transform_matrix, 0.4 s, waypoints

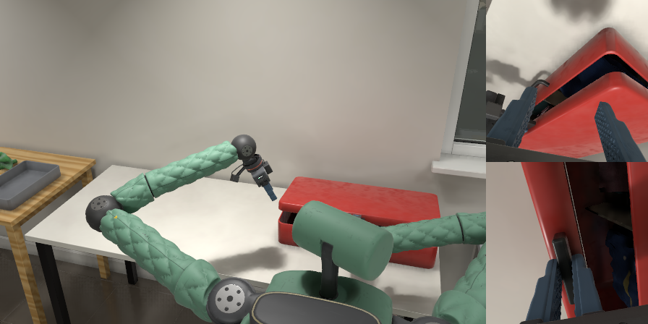R 701 8 174, 99 1 -14, -14 0 -99, 12. L 629 304 280, 20 -41 -89, 88 47 -2, 59. Base. Camera -812 -110 1146, 84 30 -44, 33 -95 -3
right matrix: 0.009 -0.143 0.990 0.701 -1.000 -0.002 0.009 0.008 0.001 -0.990 -0.143 0.174; gripper: 0.012
left matrix: -0.428 0.882 0.196 0.629 0.780 0.471 -0.413 0.304 -0.456 -0.024 -0.889 0.280; gripper: 0.059
base: 0.000 0.000 0.000

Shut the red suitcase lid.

right matrix: 0.009 -0.135 0.991 0.701 -1.000 -0.001 0.009 0.008 -0.001 -0.991 -0.135 0.172; gripper: 0.009
left matrix: -0.428 0.882 0.196 0.629 0.780 0.471 -0.412 0.304 -0.456 -0.024 -0.890 0.280
